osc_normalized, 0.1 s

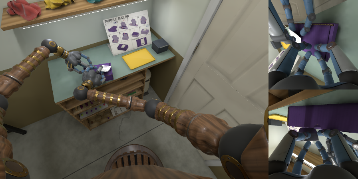R 734 180 969, 90 -22 -37, 41 71 58, 32, tips 0 -26 179, 35 -1 181, 0 25 179, -26 0 179. L 789 261 948, 6 -57 -82, -76 51 -41, 22, tips 0 19 177, 22 0 179, 0 -22 179, -20 -1 178. Base. Head -7 57. Camera 104 -6 1645, 53 -7 -84, -13 -99 0

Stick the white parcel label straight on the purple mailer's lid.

[-0.003, 0.004, 0.010, 0.033, 0.009, 0.049, 0.67, 0.000, 0.000, 0.000, -0.009, 0.001, 0.002, 0.000, 0.000, 0.000, 0.000, 0.000, 0.000, 0.000, 0.000, 0.000, 0.000, 0.000, 0.000, 0.67, 0.000, 0.000, 0.000, 0.000, 0.000, 0.000, 0.000, 0.000, 0.000, 0.000, 0.000, 0.000, 0.000, 0.000, 0.000, 0.000, 0.000]
